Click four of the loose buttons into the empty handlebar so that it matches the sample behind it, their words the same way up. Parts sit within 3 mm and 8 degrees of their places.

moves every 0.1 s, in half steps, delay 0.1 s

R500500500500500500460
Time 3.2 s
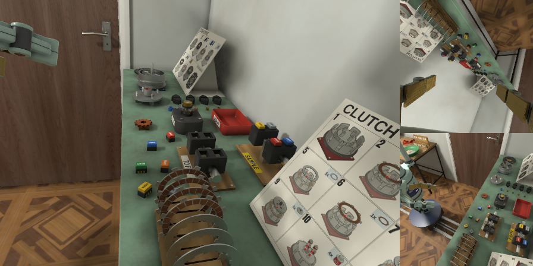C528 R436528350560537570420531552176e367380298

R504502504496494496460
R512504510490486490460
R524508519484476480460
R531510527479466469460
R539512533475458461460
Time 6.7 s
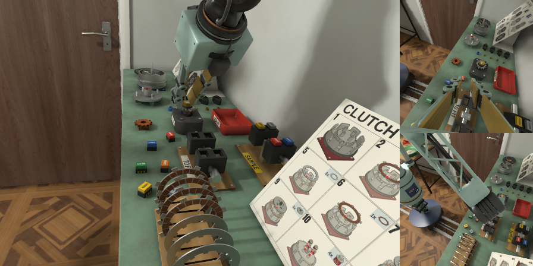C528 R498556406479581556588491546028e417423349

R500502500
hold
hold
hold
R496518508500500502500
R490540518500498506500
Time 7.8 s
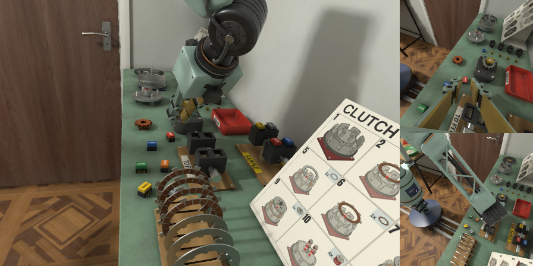C528 R493575414471579553587498550028e424435354

R490542520
R494522512500500500500
R496510506
hold
hold
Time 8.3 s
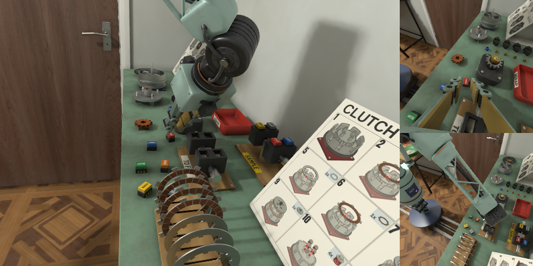C528 R491583418469579553586500551028e427442358

R500500500
hold
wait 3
R496510506
R492522514
R490528518
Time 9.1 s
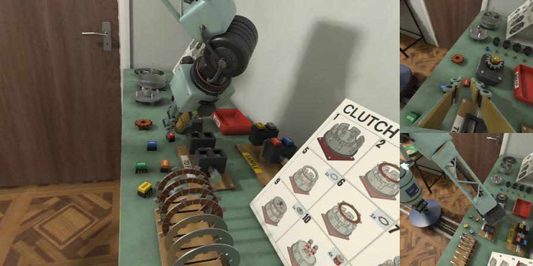C528 R490584419469579553586500551028e427442358

R492522516
R496514510500500500500
R498510506
hold
hold
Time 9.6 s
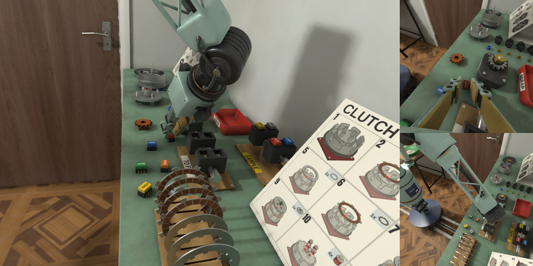C528 R489589422468579553586500551028e428444361

R498500500500500500472
hold
R500500500
hold
hold
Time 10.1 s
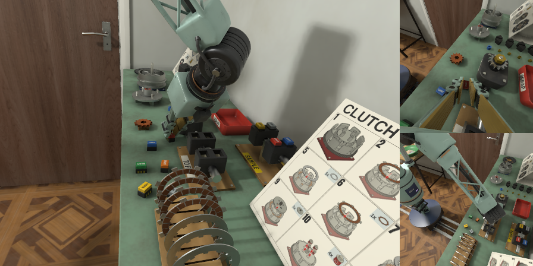C528 R489589422468579553586500551018e428444361

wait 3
R504488492
R510476484
R515464476
R517460472500504500500
R521450465502512498500
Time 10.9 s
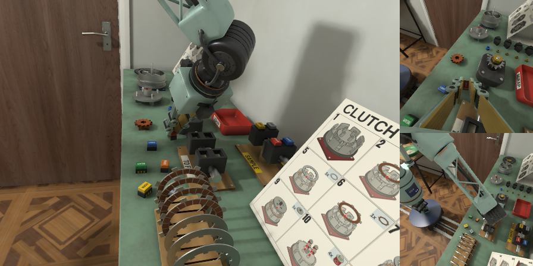C528 R490585419469579553586500551017e427442359

R525438459502520498500
R527434455500530500500
R529436455496538502500
R525444459492544502500
R523450461488548504500
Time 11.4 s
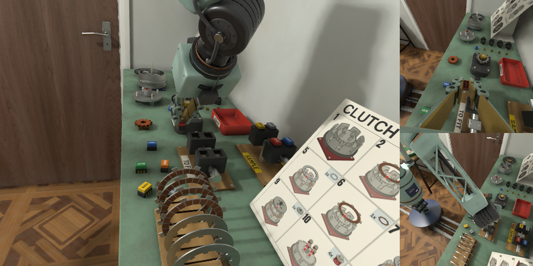C528 R497570409481579558595500531017e421429349

R519458466484552504500
R519466470482552506500
R515470476480550506500
R515474478478548503500
R512478482478548501500
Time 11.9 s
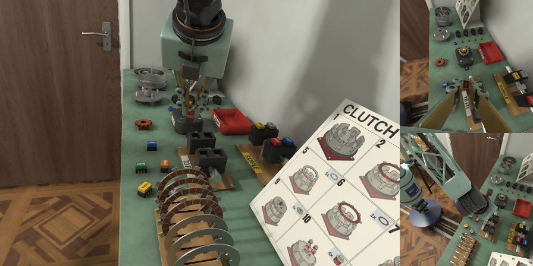C528 R502559400503585552599505486017e409412347

R510482484480548502500
R510484484482548500500
R508486486484546498500
R508488486486544496500
R508490486488544496500
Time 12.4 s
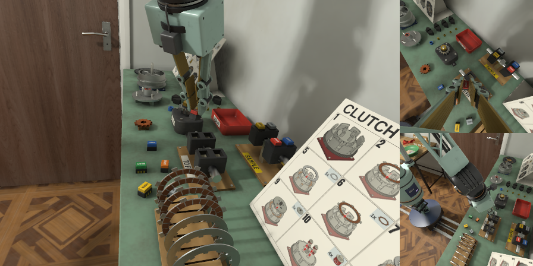C528 R505555395521592534584501445017e398401352

R508490488492542494500
R508492490494540494500
R506492490498540494500
R506494490500540494500
R506494490502536496500
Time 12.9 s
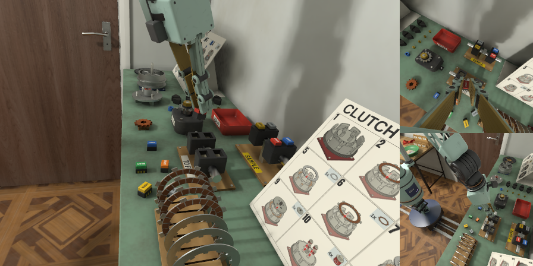C528 R507552392535592519557495418017e392395357

R506496490504536496500
R506496492506536498500
R506496492506534498500
R504498490506534500500
R504498490506534502500
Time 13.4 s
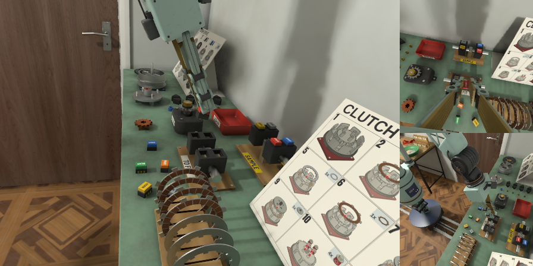C528 R508551390542590511528498404017e389394360

R504498490506536502500
R504500490504536502500
R504502492502536504500
R504502494500538504500
R504502492498540504500
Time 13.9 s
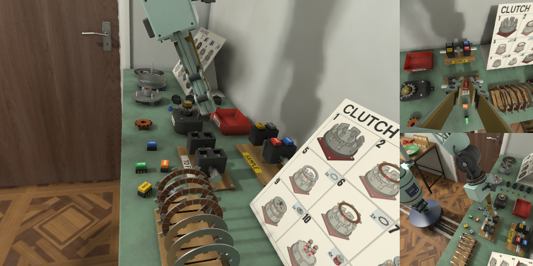C528 R509551387542591502497504400017e389394362

R504504492494540500500
R506504492492542500500
R504506494490542498500
R504506492490544496500
R504510494488546492500
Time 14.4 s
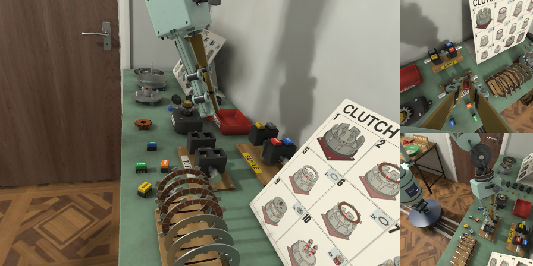C528 R511551385538591484461500408017e392399370

R502510494486548490500
R502512494484548488500
R502516492484548486500
R502520494484550486500
R502526494486552486500
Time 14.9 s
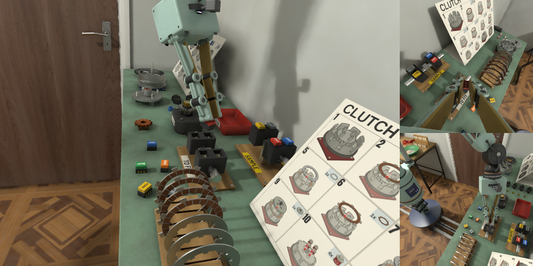C528 R511554383534585460427497432017e397408381

R500534494488554488500
R500542494492546492500
R498546498494536496500
R498542498498524498500
R500532498498512500500
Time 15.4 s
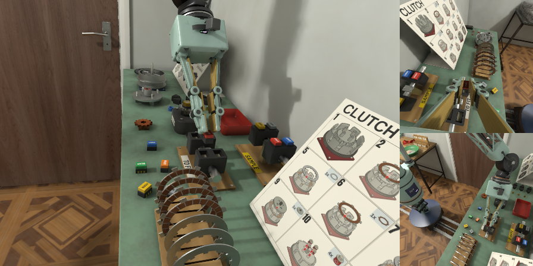C528 R512562382520579442405500468017e408427391

R500516498
R500510500502500500500
hold
hold
hold
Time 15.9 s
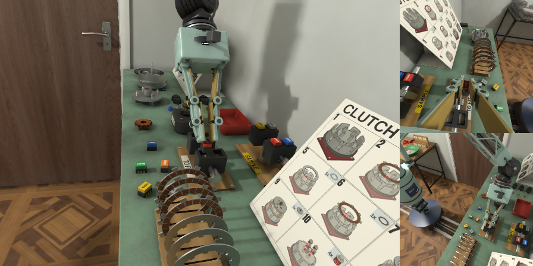C528 R512567382517579440404500473017e411431392

hold
hold
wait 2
R498510502500502500500
R498518504
R500524502
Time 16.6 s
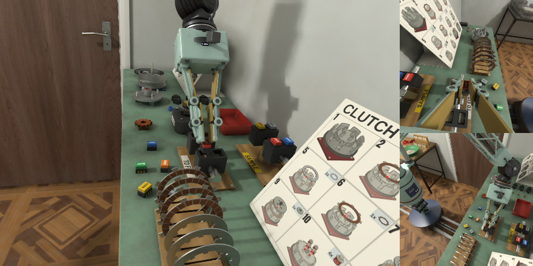C528 R512568382516579441403500474017e411432392

R500522500
R500524500
R500528500
R500528500
R500532500
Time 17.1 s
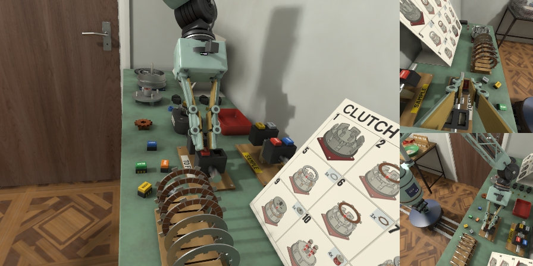C528 R512573382516578440403501474017e413435393

hold
hold
R500518500
R500508500
R500500500
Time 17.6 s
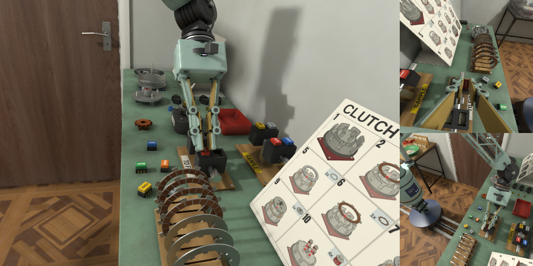C528 R512574382516578440403501475017e413436394

R500492500
hold
R500490500
hold
hold
R500490502500500502510
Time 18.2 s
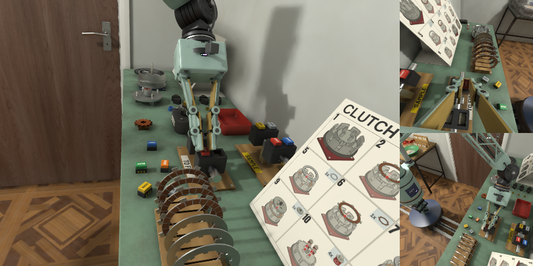C528 R512574382516579440403500474017e413435393

R500490502500500502509
hold
hold
R500506500500498500500
hold
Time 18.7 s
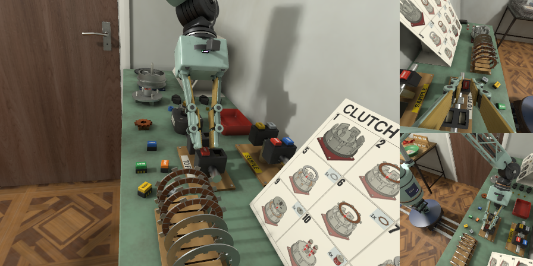C528 R512572382515579441403500475027e413435393

hold
hold
R498488500
R498476498500498500500
R488468488500484500500
R479474477502468498500
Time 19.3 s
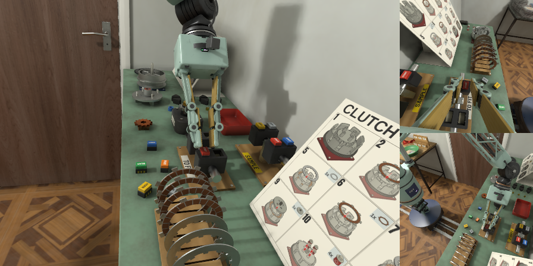C528 R512570382516579441404500473027e412433392

R467490467502454496500
R463508463502446496500
R461520463500444498500
R463520467502448500500
R467522471504454504500
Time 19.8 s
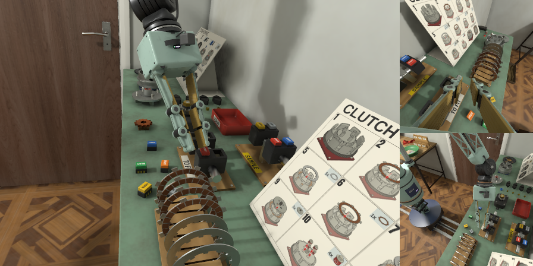C528 R504569374541578452422503438027e400413384

R469524471504458506500
R471526473502462508500
R471526473502462508500
R475528473502464508500
R475528473502466510500
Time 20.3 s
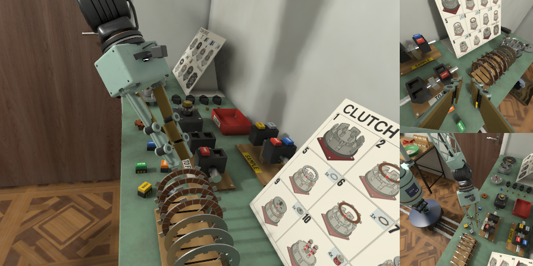C528 R496576367553580472451501413027e397404372

R477528477502468510500
R482524482500476506500
R488518488500486504500
R496512498500492502500
R498506496
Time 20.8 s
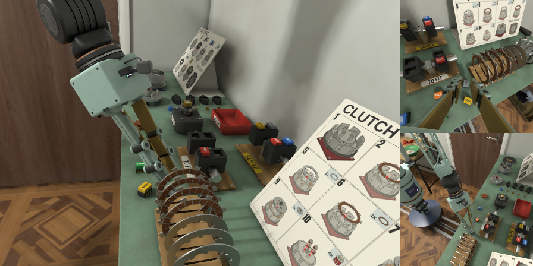C528 R490582362554583485474499403027e399403363

R498502498
hold
hold
hold
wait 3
R508512498502500500500
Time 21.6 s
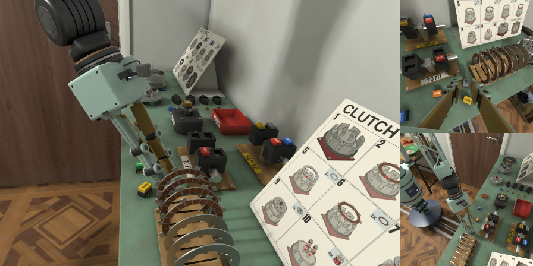C528 R490583361554583486475499403027e399404362

R516524496
R520528494
R514522496
R510514498
R508510500
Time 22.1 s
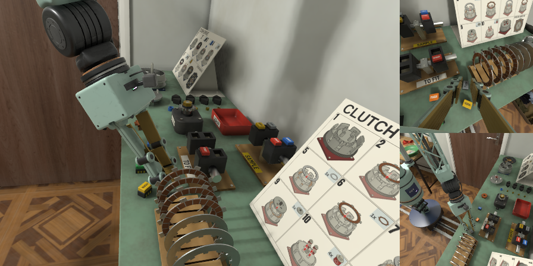C528 R493588361554583486475500403027e403408362

R504504500
hold
R498500500500500500473
hold
R500500500
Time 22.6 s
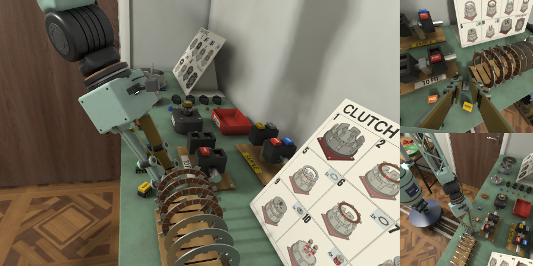C528 R494589360554583486475500403027e405409362

hold
hold
hold
hold
hold
R500488500
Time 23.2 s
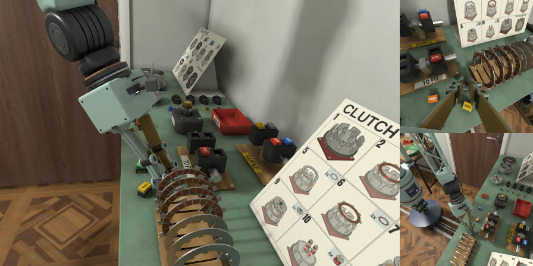C528 R494589360554583486475500403017e405409362

R500472502
R502450506500504498500
R506436512500508498500
R511436524500516496500
R517442534500524496500
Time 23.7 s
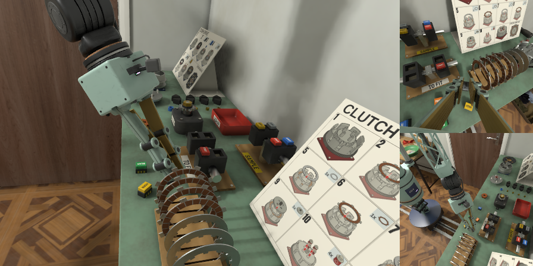C528 R495578362554582485472501404017e399403362

R523450541500528494500
R523458545500530494500
R523466547500532494500
R525472549498534494500
R525476551498536496500
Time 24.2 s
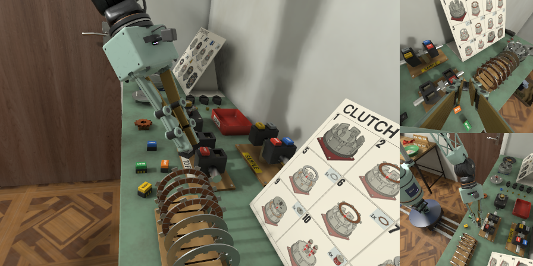C528 R500567373552581472448504415017e393401372

R527480557498538498500
R529486559498542500500
R530488563500546502500
R534494569502548504500
R534500571502548506500
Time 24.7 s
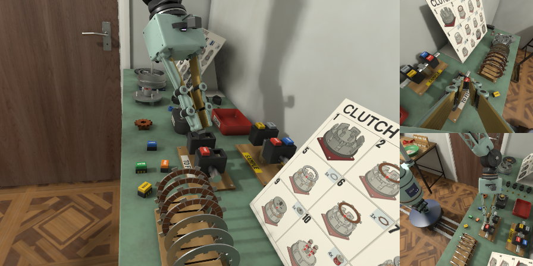C528 R508562388536581454420502440017e397412388

R534510571502548504500
R531518559502542502500
R523526541500530498500
R513524522498516496500
R508518508498506496500
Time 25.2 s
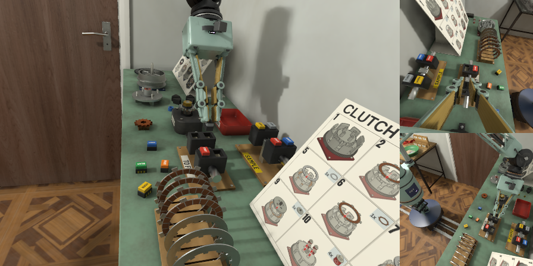C528 R514565404514583447404498473017e410437400

R504508500
hold
hold
R500500500
hold
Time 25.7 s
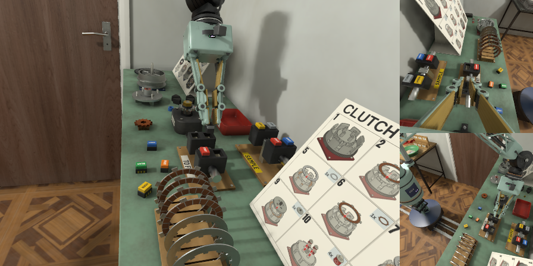C528 R515567404514583446403500474017e411440401

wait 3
R500510502
R500520502502500500500
R500526502
R500522500
R500524500
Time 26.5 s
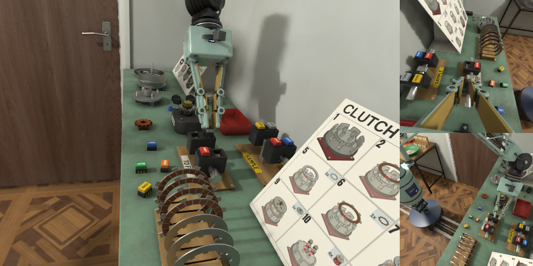C528 R515570405514583446403500474017e412442402

R500526500
R500526500
R500532500
R502534500
R502532500
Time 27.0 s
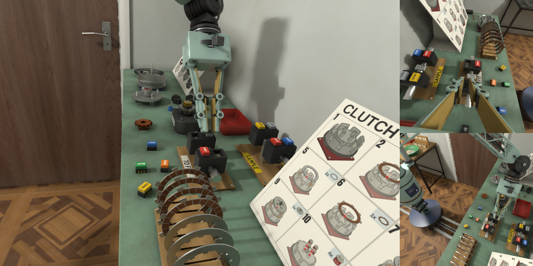C528 R515573405515583446403500474017e413443402

R502520500502500500500
R500508500
R500500500
R502494500
R502492500
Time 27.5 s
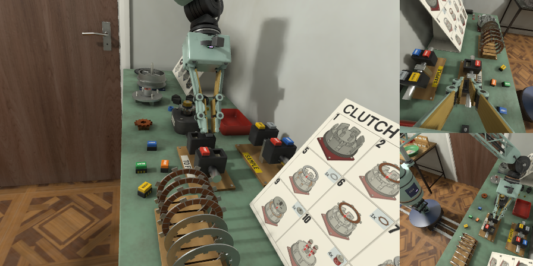C528 R515573405514583446403500474017e413443402

hold
hold
R500492502500500500510
R500492502500500500509
hold
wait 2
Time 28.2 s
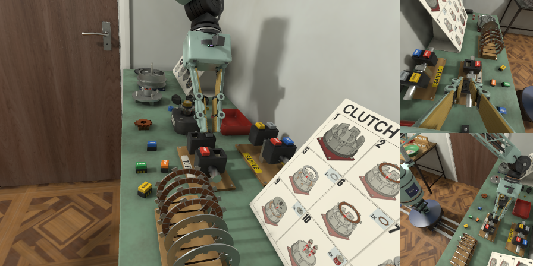C528 R515572405514583446403500474027e413443402

hold
hold
hold
R500488500
R498476500500496500510
R484468500502484500500
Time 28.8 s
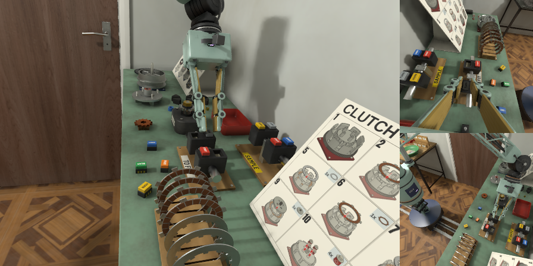C528 R515572405514583446403500474027e412442402

R470474501502470500500
R456486501502456498500
R448500503500446496500
R442506503500442494500
R440512507500442496500
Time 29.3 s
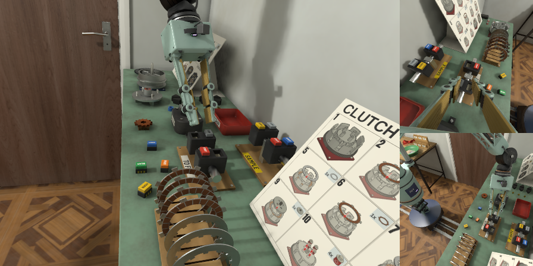C528 R507567405531583453415502447037e401423399

R442516505502442498500
R446520503502446502500
R450518501502450504500
R454518503502454506500
R456520501502456510500
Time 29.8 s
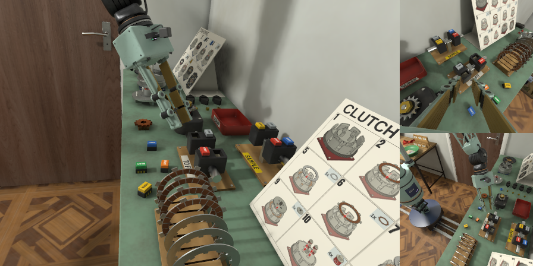C528 R492571406553581475453504412037e389406394

R458520501502458510500
R460520501502460510500
R460522499500460510500
R462522501500460512500
R464522501500464512500
